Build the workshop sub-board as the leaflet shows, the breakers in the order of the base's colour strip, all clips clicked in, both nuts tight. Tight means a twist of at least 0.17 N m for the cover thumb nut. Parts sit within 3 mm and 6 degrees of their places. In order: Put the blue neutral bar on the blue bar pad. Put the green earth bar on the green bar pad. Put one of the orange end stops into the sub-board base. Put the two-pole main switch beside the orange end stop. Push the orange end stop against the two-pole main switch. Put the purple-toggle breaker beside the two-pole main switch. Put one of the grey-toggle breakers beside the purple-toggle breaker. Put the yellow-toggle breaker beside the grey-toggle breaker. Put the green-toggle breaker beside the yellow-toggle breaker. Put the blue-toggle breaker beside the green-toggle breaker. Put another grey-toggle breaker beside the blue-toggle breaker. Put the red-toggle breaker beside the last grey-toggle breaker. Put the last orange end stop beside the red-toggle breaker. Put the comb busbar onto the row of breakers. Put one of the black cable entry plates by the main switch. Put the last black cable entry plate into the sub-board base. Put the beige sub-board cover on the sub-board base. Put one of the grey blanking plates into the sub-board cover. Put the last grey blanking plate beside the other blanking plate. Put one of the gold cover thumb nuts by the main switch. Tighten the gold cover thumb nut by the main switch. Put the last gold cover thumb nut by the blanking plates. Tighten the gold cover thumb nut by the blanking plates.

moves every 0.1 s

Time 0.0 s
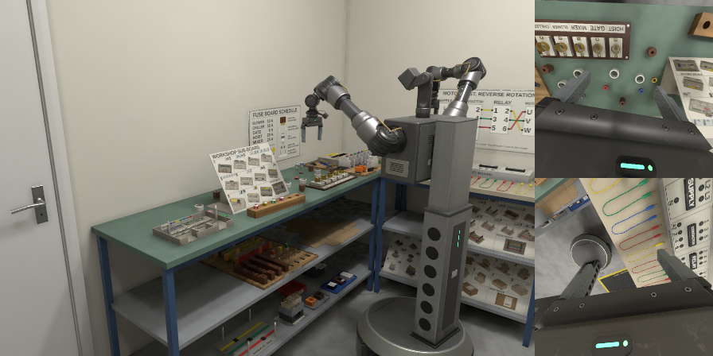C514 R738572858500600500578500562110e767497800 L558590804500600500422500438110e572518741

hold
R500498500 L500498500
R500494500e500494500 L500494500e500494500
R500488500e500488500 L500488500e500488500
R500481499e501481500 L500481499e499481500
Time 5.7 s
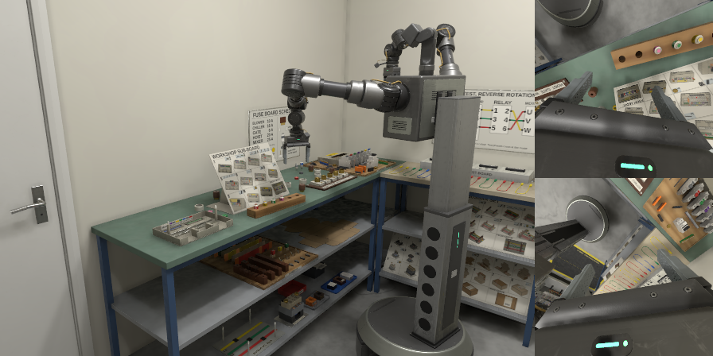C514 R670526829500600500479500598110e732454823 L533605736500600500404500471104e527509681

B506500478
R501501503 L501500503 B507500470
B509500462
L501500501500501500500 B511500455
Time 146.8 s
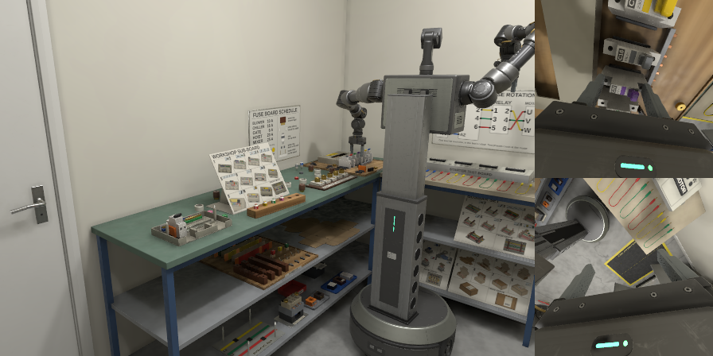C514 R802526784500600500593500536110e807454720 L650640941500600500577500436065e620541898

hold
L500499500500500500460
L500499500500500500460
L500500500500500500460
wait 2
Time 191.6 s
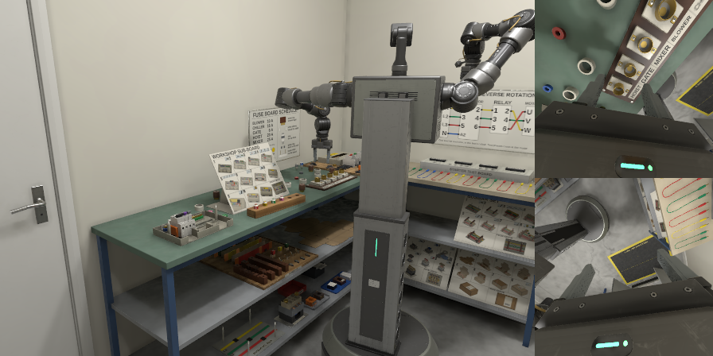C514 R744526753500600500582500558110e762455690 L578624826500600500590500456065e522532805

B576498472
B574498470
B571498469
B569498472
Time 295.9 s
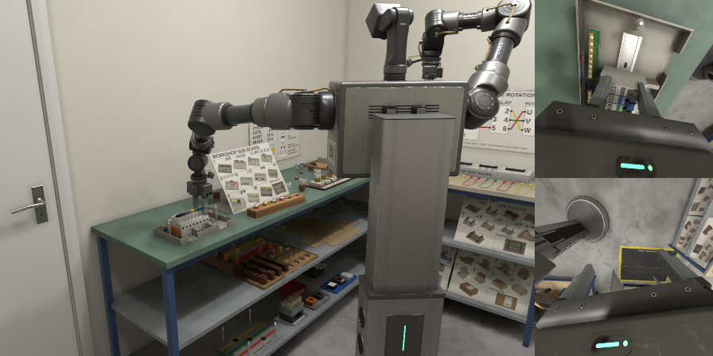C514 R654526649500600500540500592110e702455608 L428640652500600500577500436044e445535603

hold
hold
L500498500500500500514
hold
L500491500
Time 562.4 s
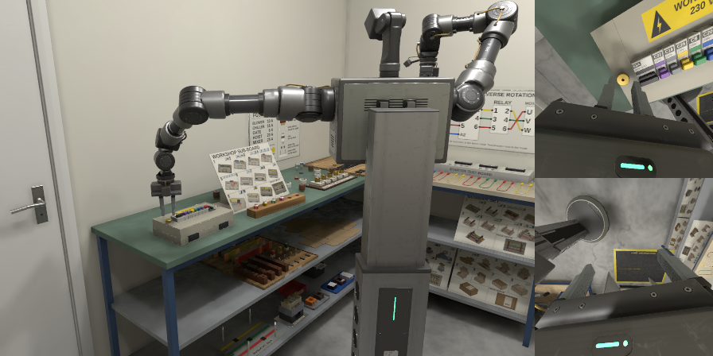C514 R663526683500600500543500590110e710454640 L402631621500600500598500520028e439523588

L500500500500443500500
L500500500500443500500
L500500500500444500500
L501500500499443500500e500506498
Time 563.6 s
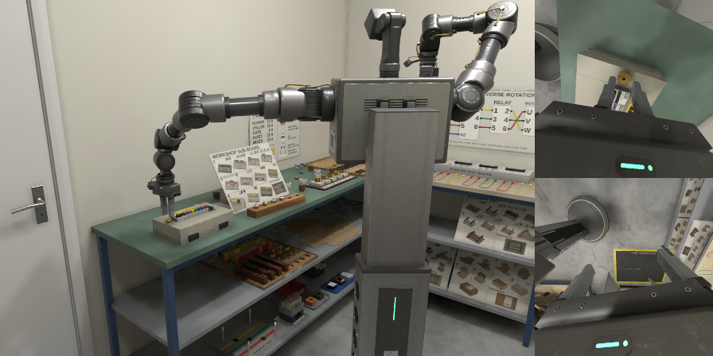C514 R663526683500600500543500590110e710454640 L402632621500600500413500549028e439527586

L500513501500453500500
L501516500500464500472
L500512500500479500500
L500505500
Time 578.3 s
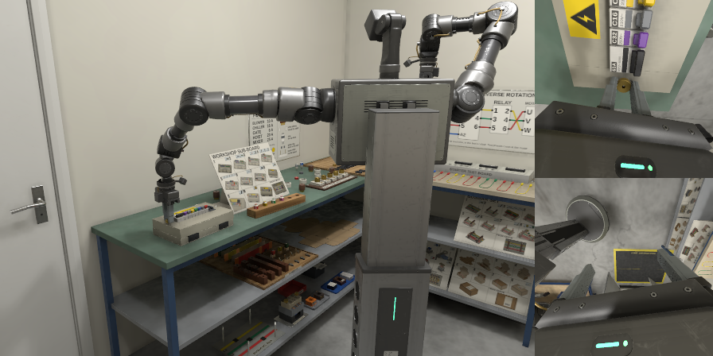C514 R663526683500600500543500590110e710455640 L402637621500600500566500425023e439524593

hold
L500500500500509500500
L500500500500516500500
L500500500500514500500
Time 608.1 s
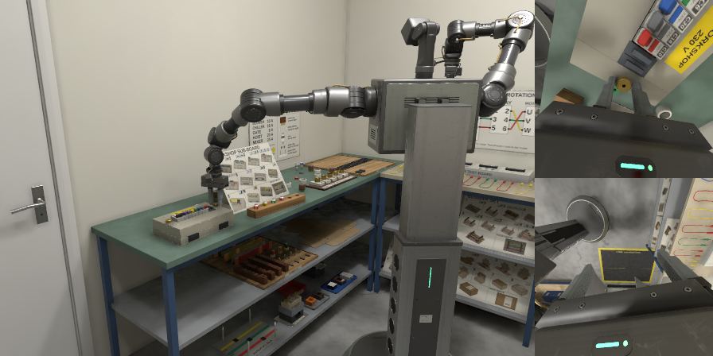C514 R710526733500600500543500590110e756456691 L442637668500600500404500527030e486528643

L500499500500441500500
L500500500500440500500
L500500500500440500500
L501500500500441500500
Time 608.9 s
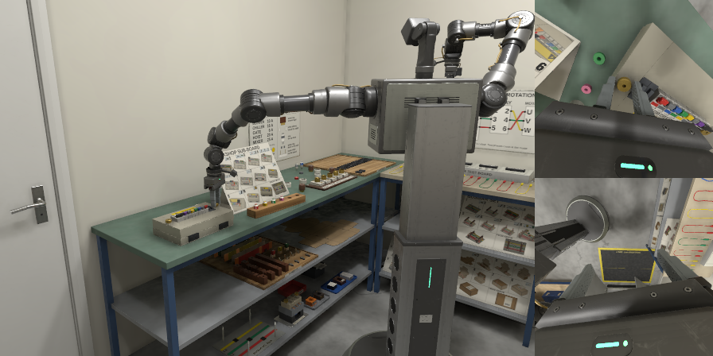C514 R710526733500600500543500590110e756456691 L442636668500600500476500403030e486529643

L500500499500462500469
L500500500500478500500
hold
hold
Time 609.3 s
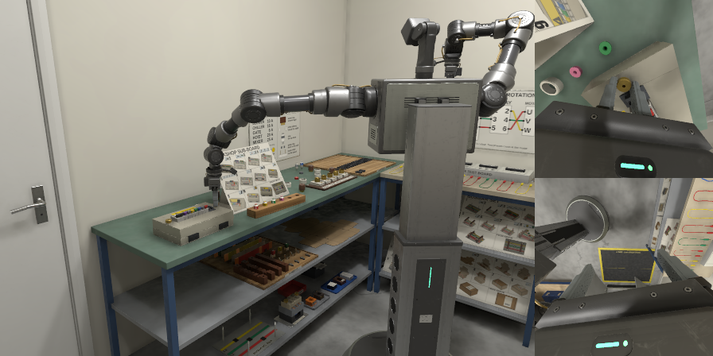C514 R710526733500600500543500590110e756456691 L442637668500600500512500401024e486529643

hold
hold
L500500500500502500500
L500500500500512500500
L500500500500525500500
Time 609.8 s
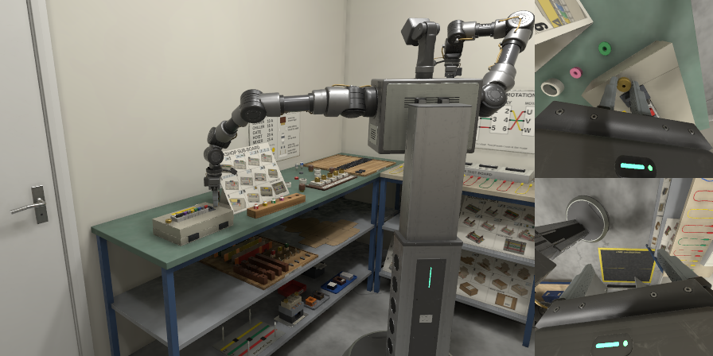C514 R710526733500600500543500590110e756456691 L442637668500600500506500400023e486529643

L500500500500541500500e501502499
L500500500500552500500
L500500500500558500500
L500500500500560500500
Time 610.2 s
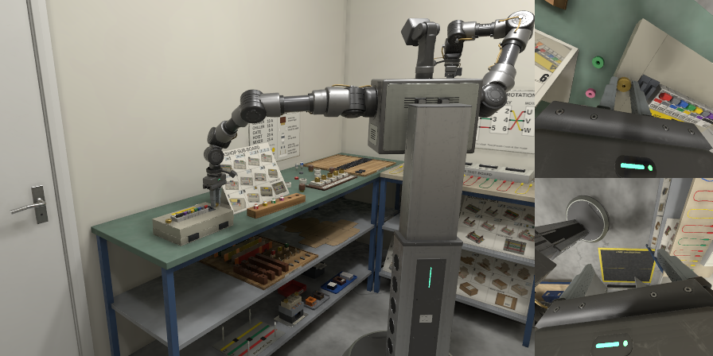C514 R710526733500600500543500590110e756456691 L442637668500600500445500416023e486529642

L500500500500560500500
L500500500500560500500
L500500500500559499500
L500500500500559500500
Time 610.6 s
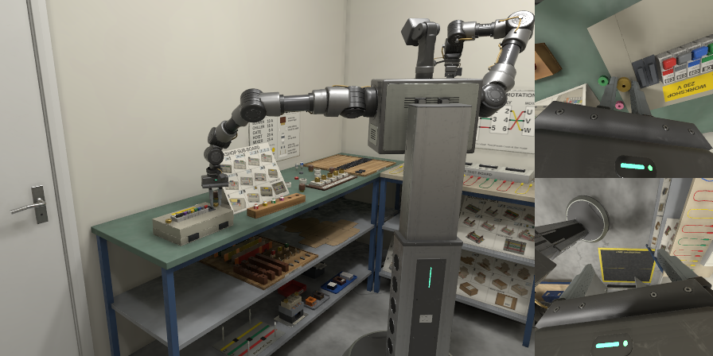C514 R710526733500600500543500590110e756456691 L442637668500600500402500482023e486528643

L500500500500559500500
L500500500500559500500
L500500500500559500500
L500500500500560500500
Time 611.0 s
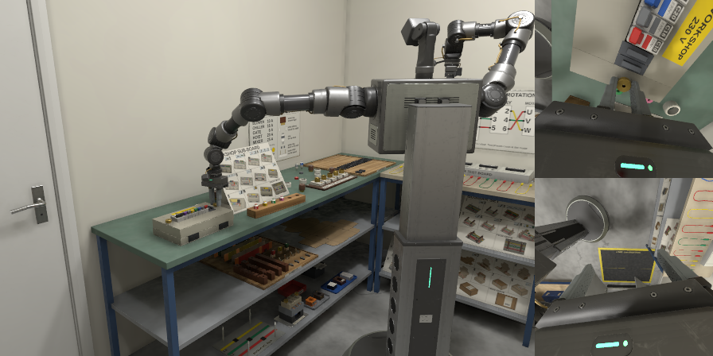C514 R710526733500600500543500590110e756456691 L442637668500600500419500558023e485528643

L500500500500560500500
L500500500500559500500
L500500500500559500500
L500500500500560500500e500502499
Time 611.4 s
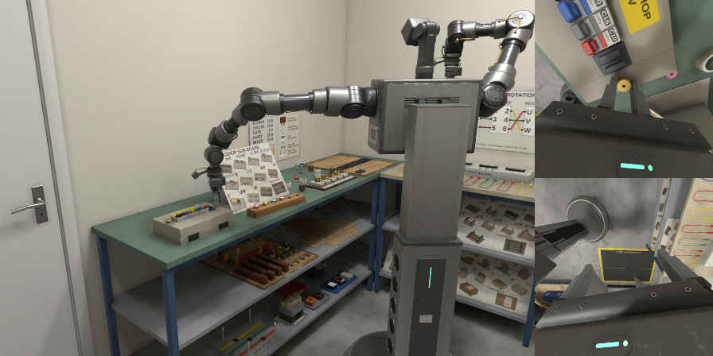C514 R710526733500600500543500590110e756456691 L442637668500600500486500599023e485527644

L500500500500560500500
L500499500500559500500
L500499500500559500500
L500499500500559500500
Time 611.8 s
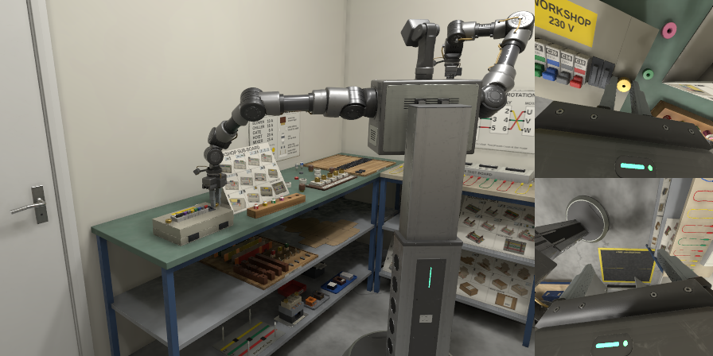C514 R709526733500600500543500590110e756456690 L442637668500600500562500578023e485527644

L500499500500560500500
L500499500500559500500
L500499500500559500500
L500499500500559500500
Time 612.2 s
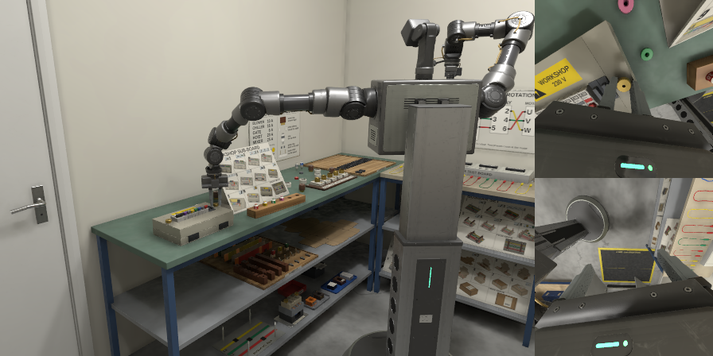C514 R710526733500600500543500590110e756456690 L442637668500600500600500509023e485527644

L500499500500559500500
L500499500500558500500
L500499500500549500500
Re500499500 L500499500500539500500e500501498
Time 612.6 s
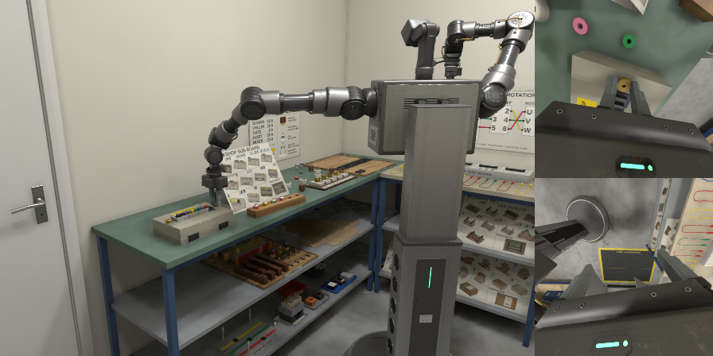C514 R710526733500600500543500590110e756456690 L442637668500600500579500438023e485526645

L500499500500522500500
hold
hold
hold
hold
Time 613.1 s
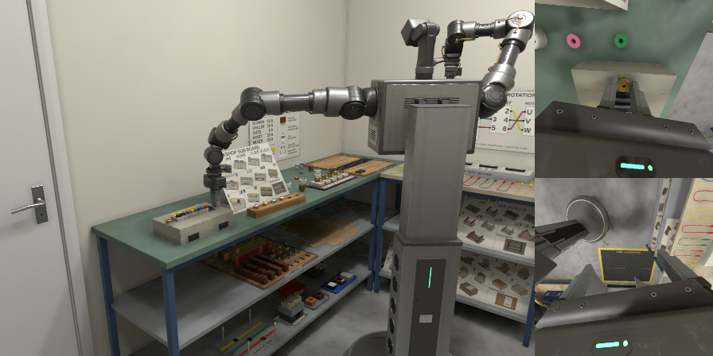C514 R710526733500600500543500590110e756456690 L442637668500600500565500424023e485527644

hold
hold
L500498499
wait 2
L500498499500500500510
L500498499500500500508
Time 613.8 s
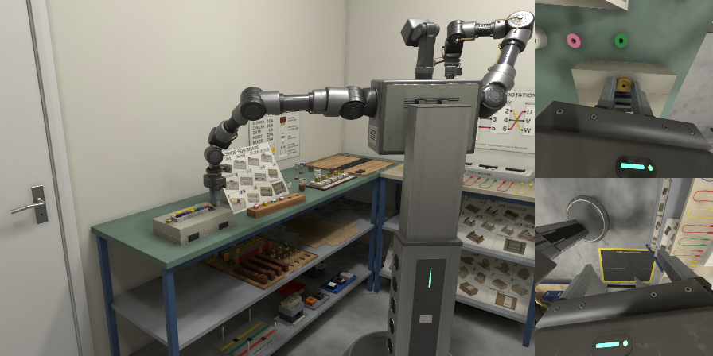C514 R710526734500600500543500590110e756456690 L442637668500600500565500424027e485527644

hold
hold
L501501501500494500500
L501501501500482500500
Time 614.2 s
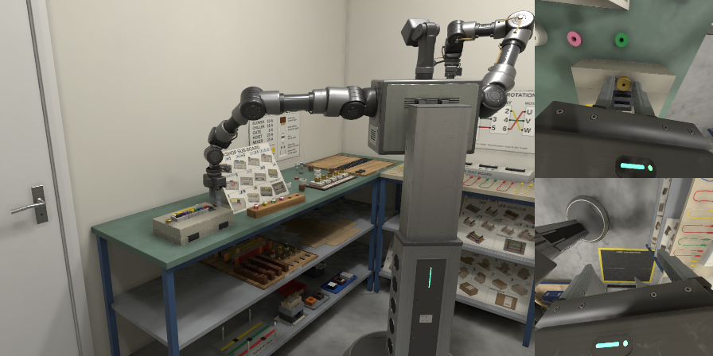C514 R710526733500600500543500590110e756456690 L442636668500600500569500428031e485526644

L501501500500466500500
L500500500500453500500
L500499500500445500500
L500499500500441500500
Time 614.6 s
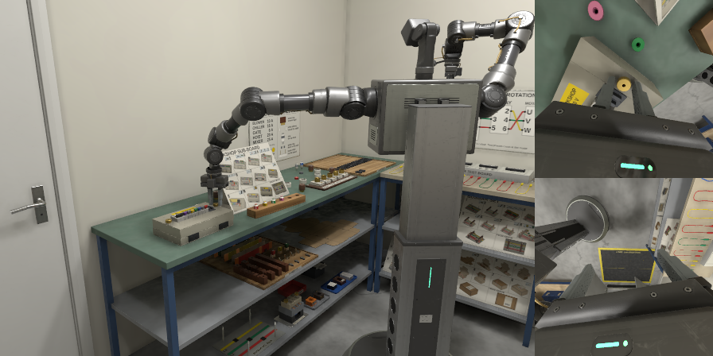C514 R710526733500600500543500590110e756456690 L442636668500600500599500484031e485527644

L500500500500441500500
L500500500500441501500
L500500500500441501500
L500499500500441500500
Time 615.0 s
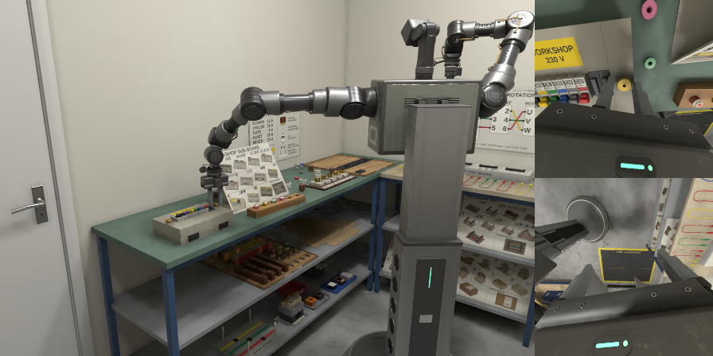C514 R710526733500600500543500590110e756456690 L442636668500600500580500560031e485527644

L501500500500440500500
L501500500500441500500
L500500500500440500500
L500499499500440500500
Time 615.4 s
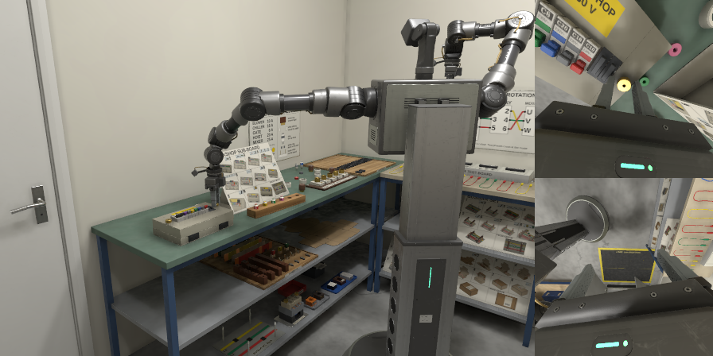C514 R710526733500600500543500590110e756456690 L442636668500600500512500599031e485527643

L500500500500440500500
L500500500500441500500
L500500500500441500500
L501500500500441500500e501504498
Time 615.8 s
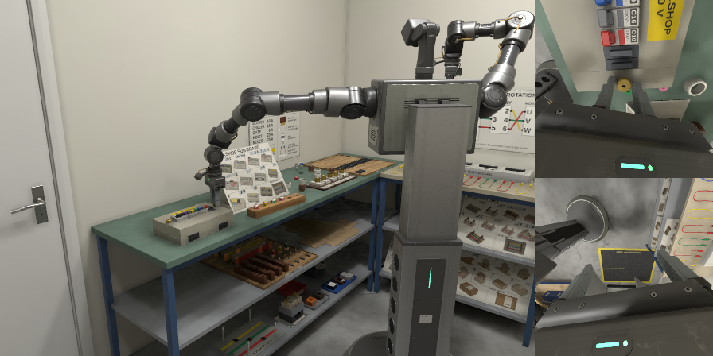C514 R710526733500600500543500590110e756456690 L442636668500600500437500578031e485527643

L501500500500441500500
L500499500500440500500
L500499498500441500500
L500500500500441500500
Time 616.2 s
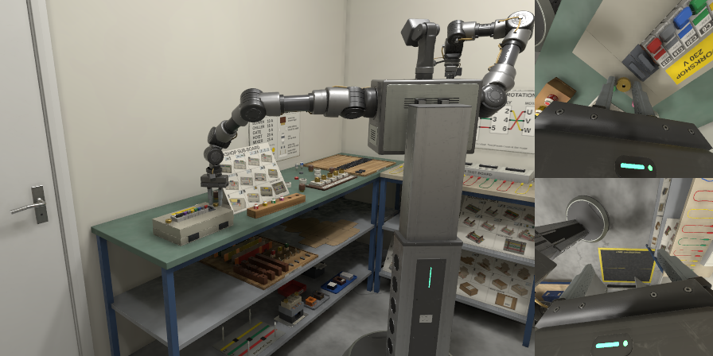C514 R710526733500600500543500590110e756456690 L442636668500600500400500507031e485528642

L500500500500441500500
L500500501500441500500
L500500500500441500500
L501500500500440500500
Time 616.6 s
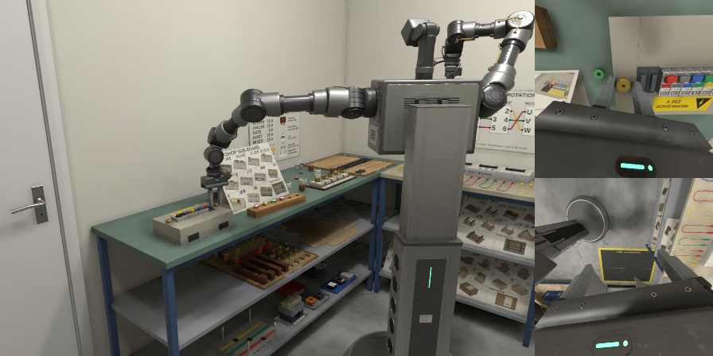C514 R710526733500600500543500590110e756456690 L442637668500600500425500433031e485528642

L501499500500440500500
L500499500500441500500
L500500500500446500500
L500500500500456500500
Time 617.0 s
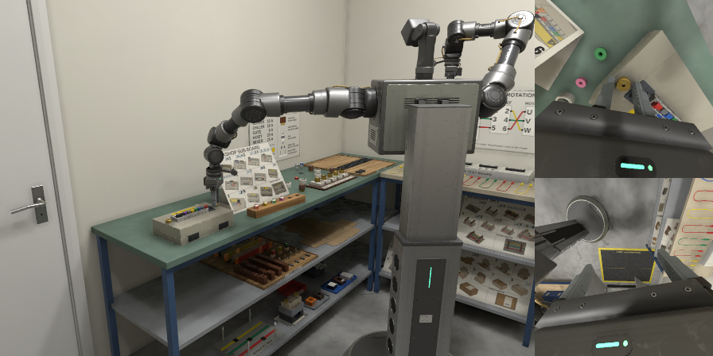C514 R710526733500600500543500590110e756456690 L442636668500600500493500400031e486529642

L501500500500471500469
L500500500500486500500
hold
hold
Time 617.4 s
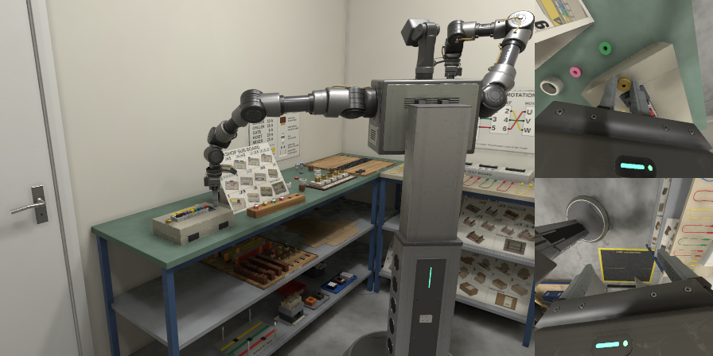C514 R710526733500600500543500590110e756456690 L442636668500600500511500401023e486529642

L500500499500507500500
L500500499500518500500e501503498
L500500499500533500500
L500500499500547500500
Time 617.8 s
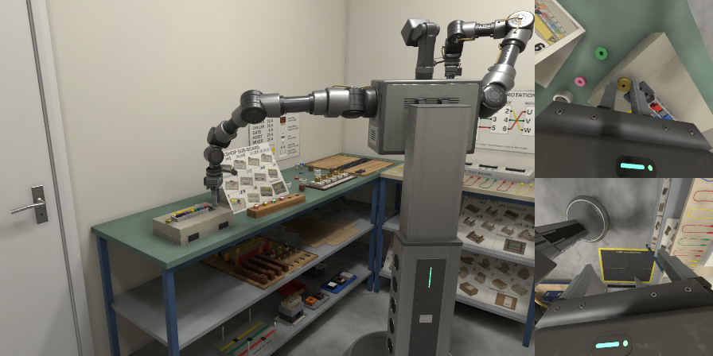C514 R710526733500600500543500590110e756456690 L442636668500600500481500402023e486529642

L500500499500556500500
L500500499500559500500
L500500499500559500500
L500500499500559500500
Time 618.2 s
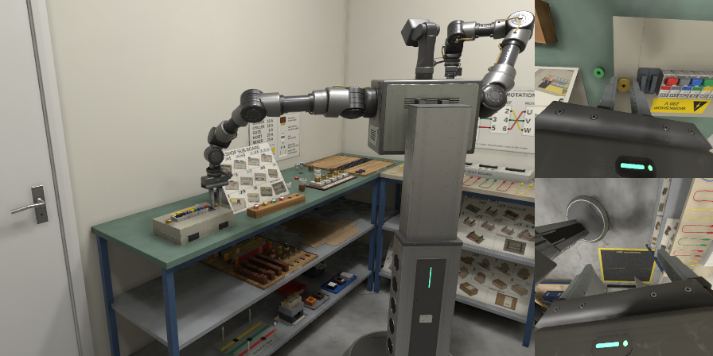C514 R710526734500600500543500590110e756456690 L442636668500600500417500445023e486529642

L500500499500559499500
L500500499500560499500
L500500499500559500500
L500500499500559500500
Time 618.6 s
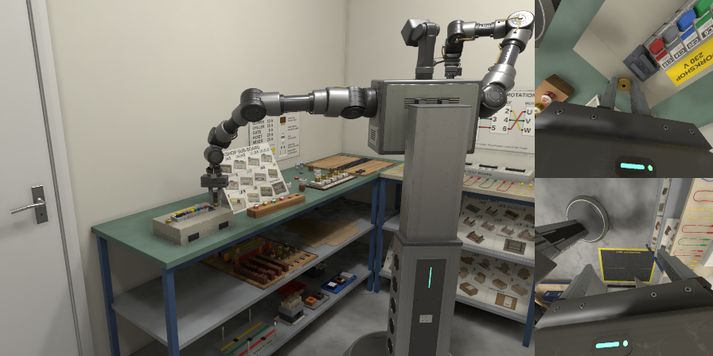C514 R710526734500600500543500590110e756456690 L442636668500600500403500522023e485528643

L500500499500559500500
L500500499500560500500
L500500499500560500500
L500500499500559500500
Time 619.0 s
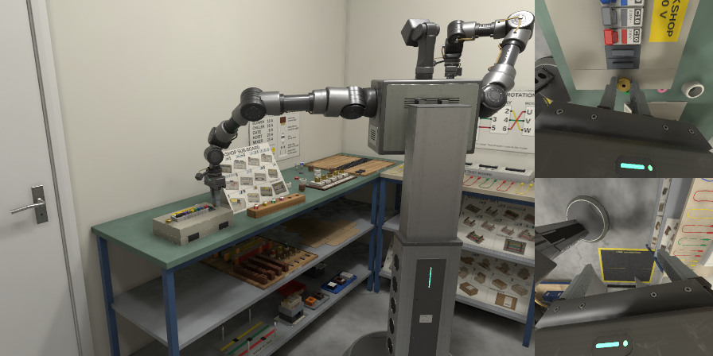C514 R710526734500600500543500590110e756456690 L442636668500600500449500586023e485527643

Re500499500 L500500499500559500500e500502499
L500500499500560500500
L500500499500559500500
L500500499500559500500
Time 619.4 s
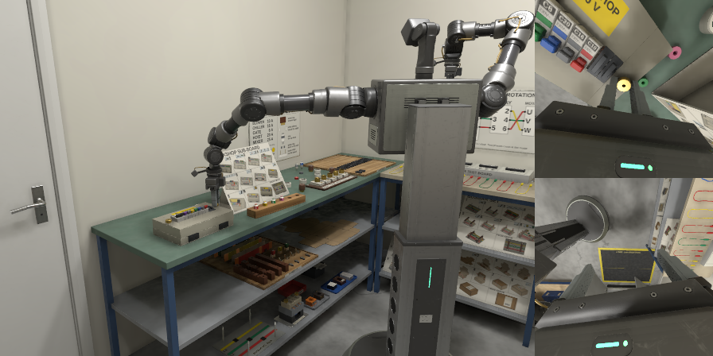C514 R710526733500600500543500590110e756456690 L442637668500600500527500596023e485527643

L500500499500559500500
L500500499500559500500
L500500499500559500500
L500500499500560500500
